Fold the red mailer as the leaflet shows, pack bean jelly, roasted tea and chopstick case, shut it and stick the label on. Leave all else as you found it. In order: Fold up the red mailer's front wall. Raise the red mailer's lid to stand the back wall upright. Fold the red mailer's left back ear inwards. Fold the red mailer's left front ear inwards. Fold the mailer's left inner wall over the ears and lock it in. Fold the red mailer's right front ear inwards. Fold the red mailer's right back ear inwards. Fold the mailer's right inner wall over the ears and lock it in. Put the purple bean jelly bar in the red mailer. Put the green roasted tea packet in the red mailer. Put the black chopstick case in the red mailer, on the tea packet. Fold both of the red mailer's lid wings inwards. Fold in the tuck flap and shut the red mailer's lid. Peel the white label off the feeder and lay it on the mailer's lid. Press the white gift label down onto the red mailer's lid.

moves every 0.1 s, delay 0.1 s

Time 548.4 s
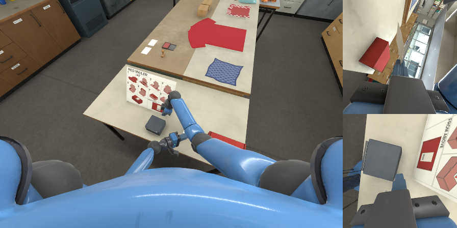C560 R483702365466594501501500600000e534638291 L528684319590520540511404524000e435650230 E500560

L501501501
hold
hold
hold
B499499500
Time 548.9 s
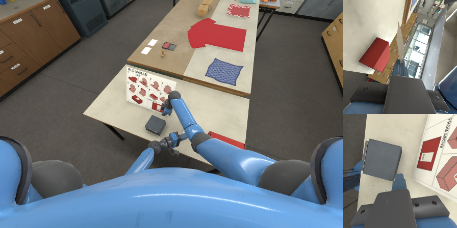C560 R483702365466594501501500600000e534638291 L528684319590520540511404524000e435650231 E500560

B497494500
B495486500
B492478501
B488471501
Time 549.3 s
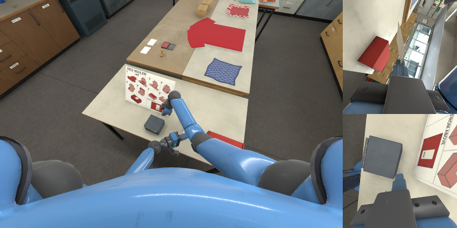C560 R484702365467594501501500600000e535638291 L529684319590519540510404524000e437650230 E500560

B486465500
B485461500
B483457501
B482455501
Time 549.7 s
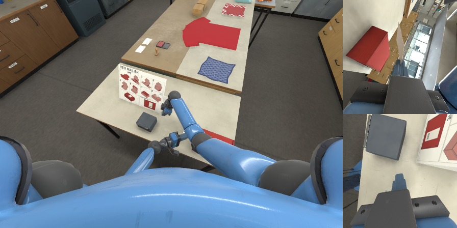C560 R483702365466594501501500600000e534638291 L528684319590520540511404524000e435650231 E500560

B481453501
B481453501
B482454501
B483456500
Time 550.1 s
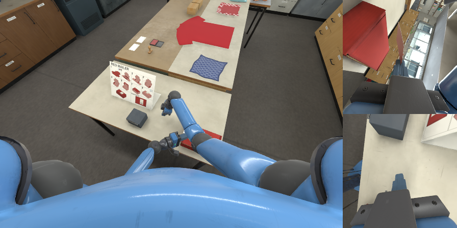C560 R483702365466594501501500600000e533638291 L528684320590520540511404524000e435650231 E500560

B484459500
B486464501
B488470501
B490476500
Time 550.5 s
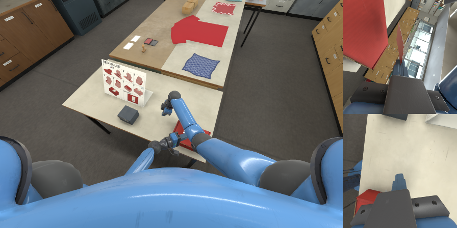C560 R483702365466594501501500600000e533638291 L527684320590520540511404524000e434650231 E500560

B493483500
B496491500
hold
hold
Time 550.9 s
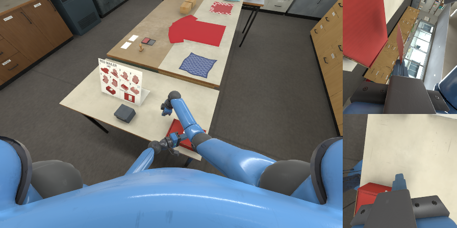C560 R483702365466594501501499600000e533638291 L527684320590520540511404524000e434650231 E500560

R519500492502503500500
R543499483504505500500
R553498477505506500500
R553497476505507500500
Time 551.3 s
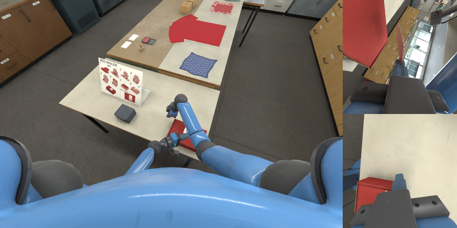C560 R498701359466594508508494600000e543645278 L528684319590520539511404524000e436650230 E500560

R553498476505508500500
R551498478505508500500
R550498479505508499500
R550498478505508498500
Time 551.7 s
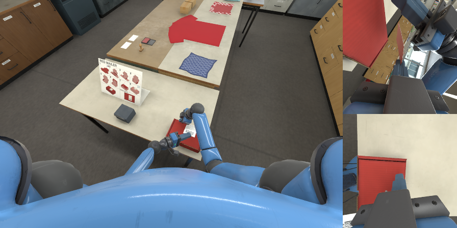C560 R521700349468593519520487597000e551651259 L528684319590520540511404524000e435650231 E500560

R549498476506509497500
R548499475507510496500
R546500474507510495500
R544500475508511495500
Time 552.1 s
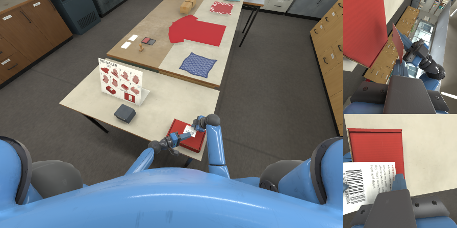C560 R542699338476592532532476592000e552651240 L528684320590520540511404524000e435650231 E500560

R540499477508511495500
R534499479506510495500
R521500487503506496500
R509501496501502498500
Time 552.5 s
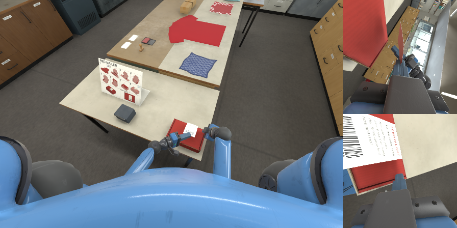C560 R556699330487589543542466584000e548649226 L528684320590520540511403524000e435650231 E500560

hold
hold
hold
hold
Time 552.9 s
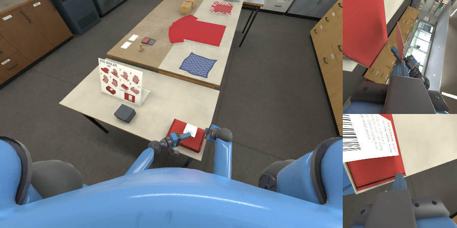C560 R557699330487589543542466584000e548649226 L528684319590520540511404524000e435650231 E500560

L499507500
L498515500
L498518501
R497500501 L499518501500501499500
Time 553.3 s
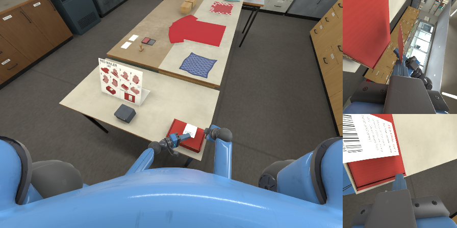C560 R557699330487589543542465584000e548649226 L527689320590520540511403524000e436650232 E500560

R486502504 L499518500
R473504507 L498517499
R467504509 L498516499
R467505509 L498516498
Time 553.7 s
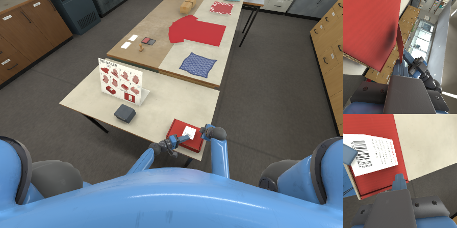C560 R547701332488589543542465584000e552650227 L527697320590519539510403524000e438651235 E500560

R467505509 L498515496
R470504508 L498514496
R482502505 L499513496
R493502502 L499512496
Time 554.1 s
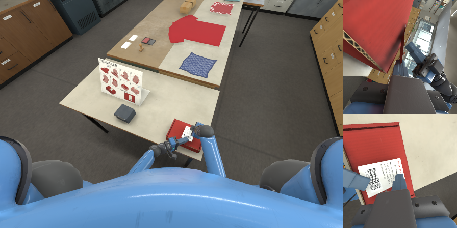C560 R535703336488589543542465584000e555650231 L526704318590519539510403524000e439651236 E500560

R494508502 L499507498
R491514502 L500502499
R492515501
R496512501
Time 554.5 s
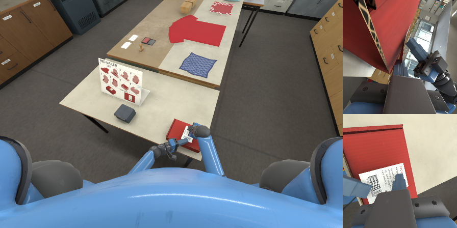C560 R531708337488589543542465584000e555651233 L526706317590519539510403524000e439651236 E500560

hold
R499504500 L500500500
hold
hold
L500499500500501500513
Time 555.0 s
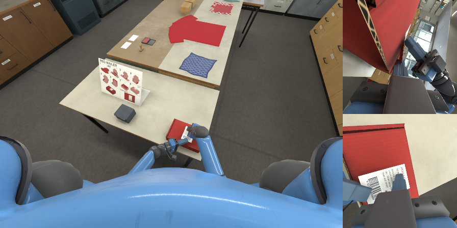C560 R531708337488589543542465584000e555651234 L526706318590519539510403524000e439651237 E500560

L500497500
L500496500
L498497499500500500500
L491497494
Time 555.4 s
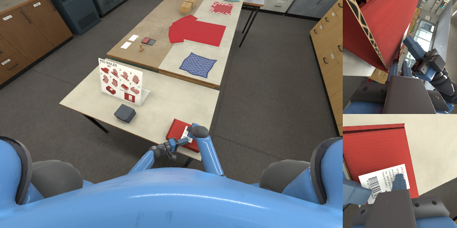C560 R531708337488589544542465584000e555651234 L526704317590519538510403524013e438651236 E500560

L483497488
L479498485
R501504502 L477497485499500500527
R503498504 L474487497
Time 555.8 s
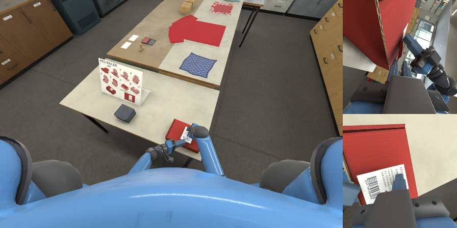C560 R531708337487589543542466584000e555651234 L519703312590519538511403524013e436649227 E500560

R503493505 L474477514
R505493511 L473476526
R507497514 L472478534
R505505511 L471479537
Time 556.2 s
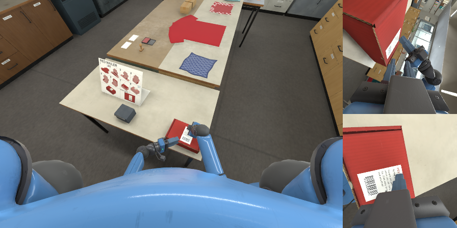C560 R532706340487589543542465584000e554651237 L506694319590519539510404524039e442649226 E500560

R502511505 L473481535
R500508502 L484488522
R500503499 L495496508
R499497497
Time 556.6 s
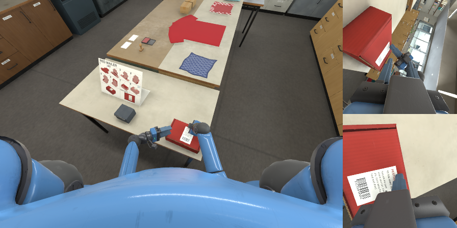C560 R534708342488589543542465584000e554651238 L497688330590519538510404524040e445651232 E500560

R496492492
R492492483
R490495475
R490500475
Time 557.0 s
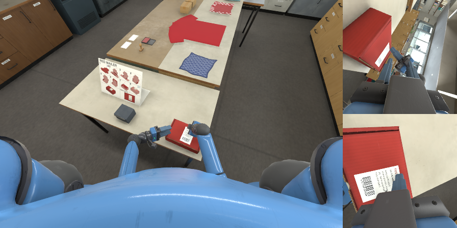C560 R531706336488589543542466584000e556650231 L497688330590519539510404524040e445651231 E500560

R491505480
R494510488
R497511495
R499508498
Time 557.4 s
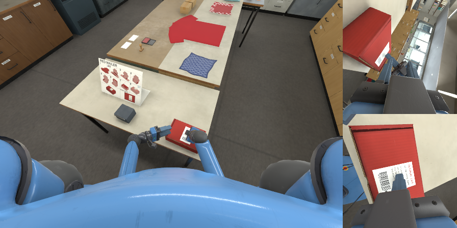C560 R528708330488589543542465584000e558650228 L497688330590519539510403524040e445651232 E500560

R500504498
R499498496
R497493493
R494493487
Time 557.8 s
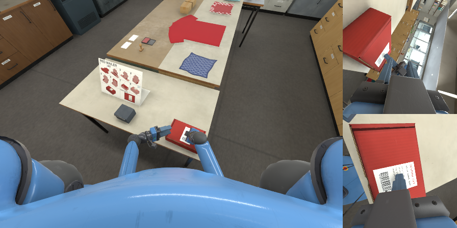C560 R527708328488589543542465584000e559649226 L497688330590519539510404524040e445651232 E500560

R492497482
R494506484
R497511491
R499509496
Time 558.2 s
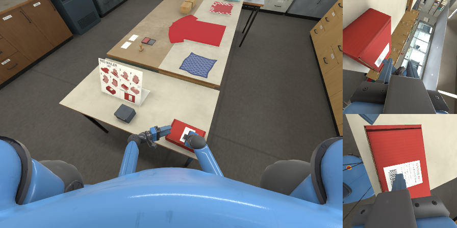C560 R525708322488589543542465584000e562648223 L497688330590519539510403524040e445651232 E500560

R500503499
R503493498
R509483498499500500540
R523480502
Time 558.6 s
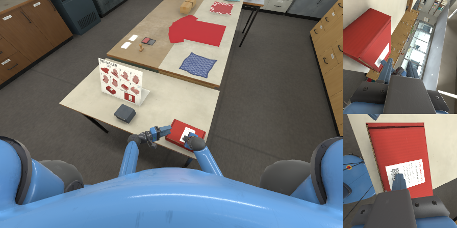C560 R526706321488589543542465584000e562647221 L497688330590519539510404524040e445651231 E500560

R536483505 L500499499
R543487507
R547488509
R549489509
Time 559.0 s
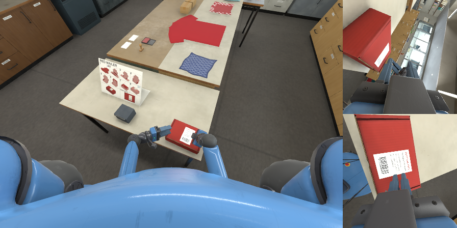C560 R542700323487589543542466584024e552647219 L497688330590519539510403524040e445651232 E500560

R548489509
R548490509
R545490508
R528494505
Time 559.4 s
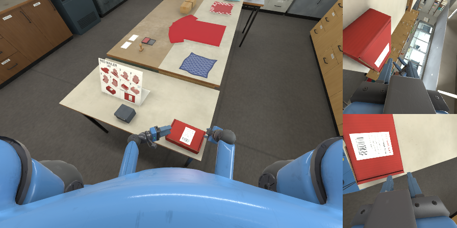C560 R563695327487589543542466584040e545649227 L497688330590519539510404524040e445651232 E500560

R510498502
hold
hold
hold
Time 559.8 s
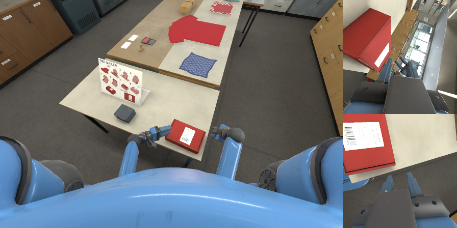C560 R568694328487589543542466584040e545650229 L497688330590519539510404524040e445651232 E500560

hold
hold
hold
hold
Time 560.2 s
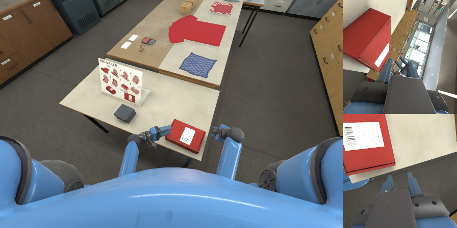C560 R568694328488589543542466584040e545650229 L497688330590519539510404524040e445651232 E500560

L501499499
hold
hold
hold
hold
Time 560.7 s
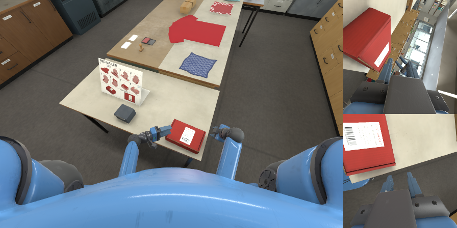C560 R568694328488589543542465584040e545650229 L497688330590519539510404524040e445650231 E500560

hold
hold
hold
hold
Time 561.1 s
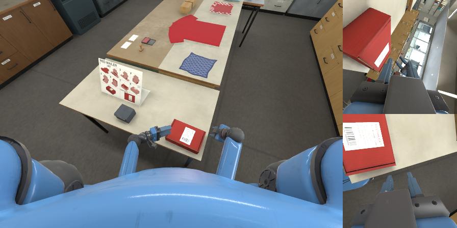C560 R568694328488589543542466584040e545650229 L497688330590519539510404524040e445650231 E500560

hold
hold
hold
hold
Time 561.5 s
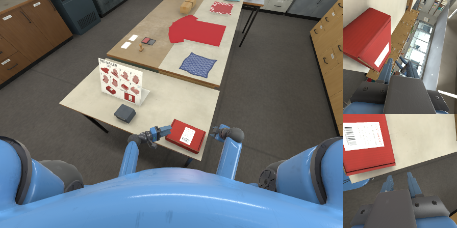C560 R568694328488589543542466584040e545650229 L497688330590519539510404524040e445650231 E500560

done
